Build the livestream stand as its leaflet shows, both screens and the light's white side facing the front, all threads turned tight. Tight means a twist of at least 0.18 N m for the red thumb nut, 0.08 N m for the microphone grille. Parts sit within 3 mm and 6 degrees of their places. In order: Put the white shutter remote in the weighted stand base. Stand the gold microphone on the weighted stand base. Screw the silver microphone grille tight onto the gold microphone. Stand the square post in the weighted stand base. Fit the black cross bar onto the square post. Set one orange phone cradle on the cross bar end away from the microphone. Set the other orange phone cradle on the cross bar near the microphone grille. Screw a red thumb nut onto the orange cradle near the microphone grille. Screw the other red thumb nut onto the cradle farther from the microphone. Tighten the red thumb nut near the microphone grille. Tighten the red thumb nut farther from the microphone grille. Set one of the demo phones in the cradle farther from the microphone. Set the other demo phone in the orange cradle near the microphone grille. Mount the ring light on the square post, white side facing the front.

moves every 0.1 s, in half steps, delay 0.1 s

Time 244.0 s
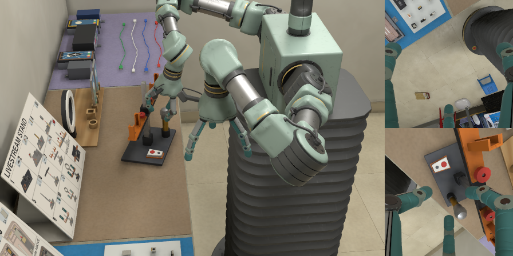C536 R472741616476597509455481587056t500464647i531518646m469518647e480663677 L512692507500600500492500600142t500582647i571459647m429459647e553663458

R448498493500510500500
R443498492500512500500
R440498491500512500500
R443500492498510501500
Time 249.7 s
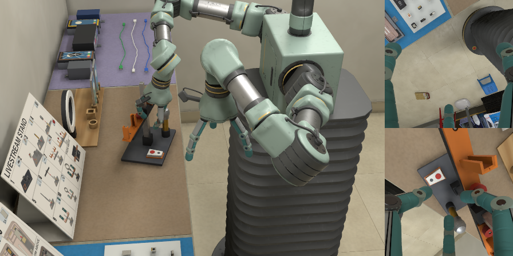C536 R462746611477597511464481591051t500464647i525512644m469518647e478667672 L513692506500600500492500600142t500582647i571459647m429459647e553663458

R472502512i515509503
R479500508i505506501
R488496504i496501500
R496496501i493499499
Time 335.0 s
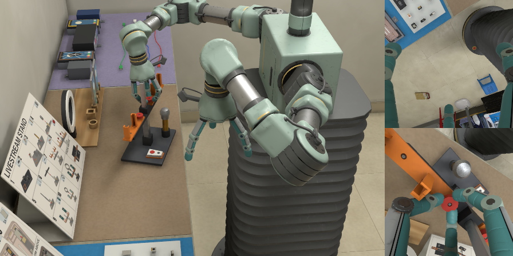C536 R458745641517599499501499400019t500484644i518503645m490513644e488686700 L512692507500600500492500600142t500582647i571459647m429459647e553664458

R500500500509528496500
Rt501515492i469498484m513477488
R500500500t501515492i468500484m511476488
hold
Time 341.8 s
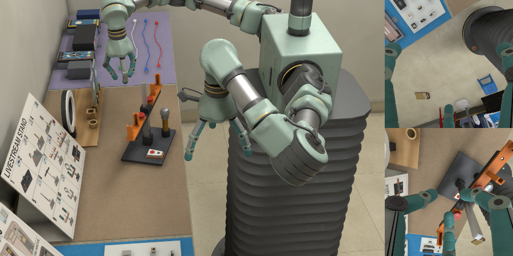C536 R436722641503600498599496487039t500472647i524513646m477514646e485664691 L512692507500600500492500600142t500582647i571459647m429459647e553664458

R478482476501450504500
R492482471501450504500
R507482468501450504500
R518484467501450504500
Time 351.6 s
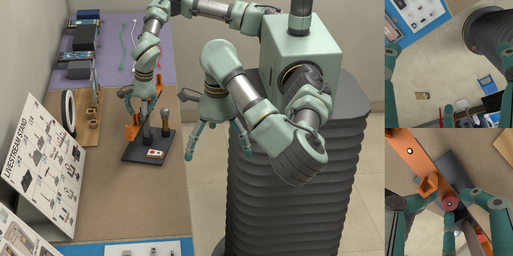C536 R454744616487599504478493597039t500472647i524513647m477514646e480668679 L512692506500600500492500600142t500582647i571459647m429459647e553663458

hold
hold
R501496502
R501482502
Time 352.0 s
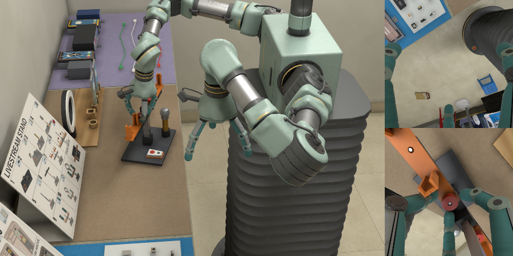C536 R454744616487599504477493597039t500473647i524513647m477514646e480668679 L512692506500600500492500600142t500582647i571459647m429459647e553663458

R501468502
R501452502
R502442503t500501500i499499500m500499500
R502432503499504498500i499500500m501499500
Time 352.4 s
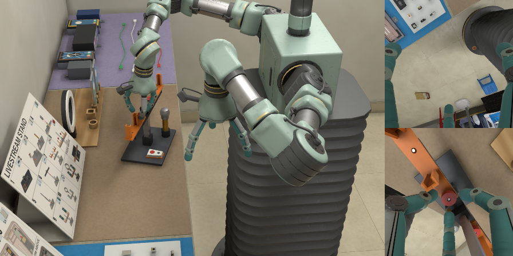C536 R454738616487599504477493597038t500473647i524513647m477514646e481664680 L512692506500600500492500600142t500582647i571459647m429459647e553663458

R502424503497508500500
R500408507497518500500
R499392513496526501500
R495380528494534499500
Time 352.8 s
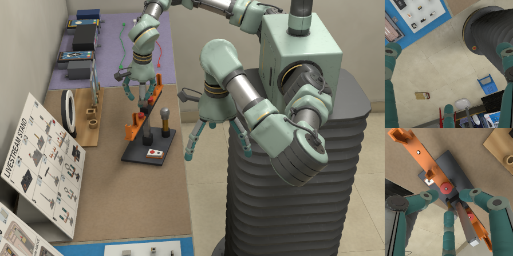C536 R453725616487599504485494599037t500474647i523513647m478513646e483656681 L512692506500600500492500600142t500582647i571459647m429459647e553663458

R492382547494538499500
R484412578494540499500
R478452604496540498500
R472500620496540498500
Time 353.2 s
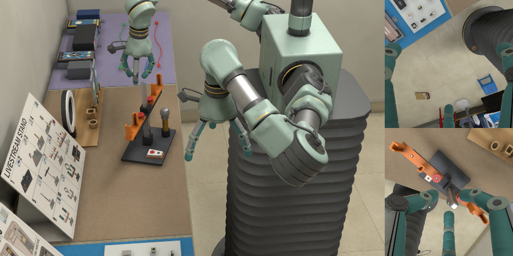C536 R451709626489599503507497600037t500474647i523513647m478513646e489648688 L512692506500600500492500600142t500582647i571459647m429459647e553663458

R469532622496540498500
R472556613496538498500
R478566597496534498500
R486566566497528500500
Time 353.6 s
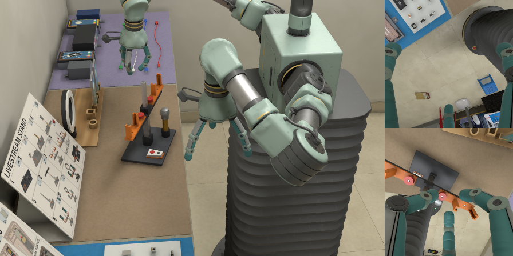C536 R446716645491600503528500596037t500474647i523513647m478513646e493654700 L512692507500600500492500600142t500582647i571459647m429459647e553664458

R493558542497522500500
R498538521498514501500
R501518509
hold
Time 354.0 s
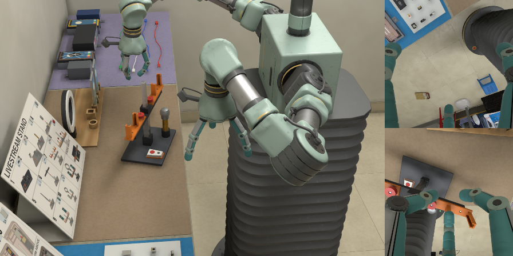C536 R444724650491600503538501593037t500474647i523513647m478513646e494660704 L512692507500600500492500600142t500582647i571459647m429459647e553664458

R503500500
hold
hold
B500497502
B502487510
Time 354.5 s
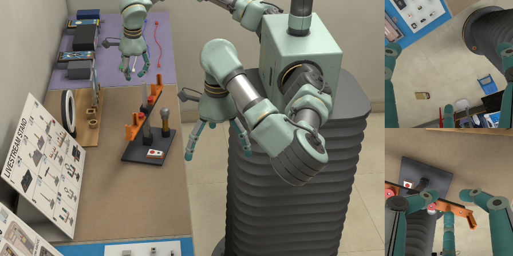C536 R444724650491600503538501593037t500474647i523513647m478513646e493660704 L512692507500600500492500600142t500582647i571459647m429459647e553664458

B505473520
B508460530
B510450537
B511443543
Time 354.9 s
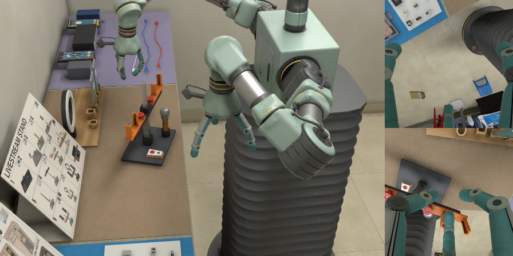C536 R437724654491600502530501595037t500474647i523513647m478513646e481660712 L516692516500600500484500599142t500582647i571459647m429459647e559663472

B512440545
B512441545
B511446541
B509454535
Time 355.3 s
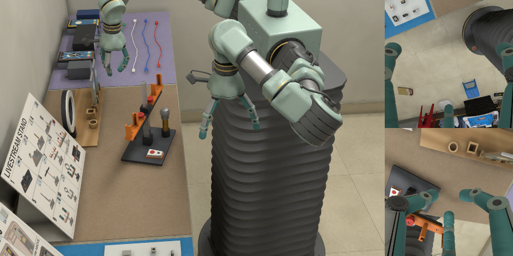C536 R423725660491600500518501598037t500474647i523513647m478513646e460660722 L519692534500600500471500596142t500582647i571459647m429459647e569664494

B506465527
B504477517
B501491507
hold
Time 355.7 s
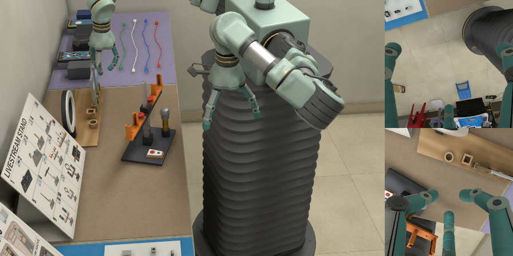C536 R417725662491600500512501599037t500474647i523513647m478513646e450660725 L520692541500600500466500594142t500582647i571459647m429459647e573664504

hold
hold
hold
hold
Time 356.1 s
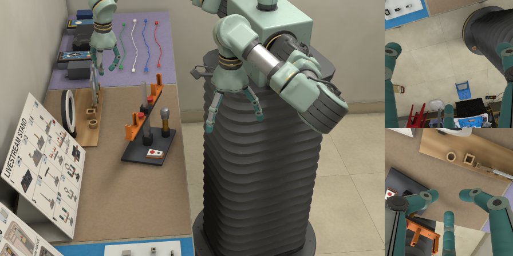C536 R418724659491600500512501599037t500474647i523513647m478513646e451660725 L521692539500600500466500594142t500582647i571459647m429459647e573664504

hold
hold
hold
R503496500500502500500
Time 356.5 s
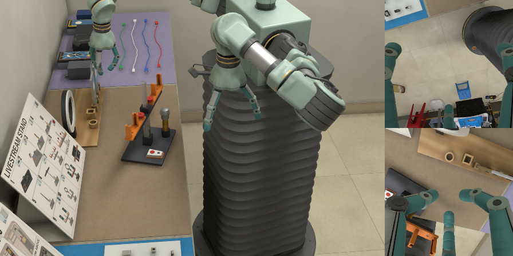C536 R417725661491600500512501599037t500474647i523513647m478513646e451660726 L521692540500600500466500594142t500582647i571459647m429459647e573664504

R493500515499516498500
R485502530496532498500
R477504543496544498500
R476504549496548498500
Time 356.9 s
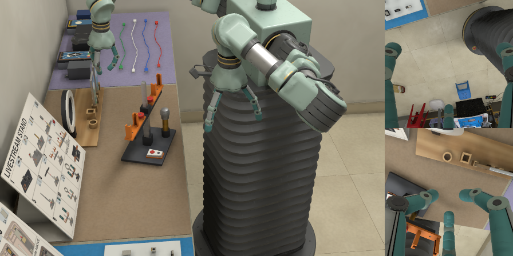C536 R415725664492600500526502597037t500474647i523513647m478513646e451661728 L521692540500600500466500594142t500582647i571459647m429459647e573664504

R476504549496550498500
R476504549498550497500
R476504546498550497500
R476506546498550497500
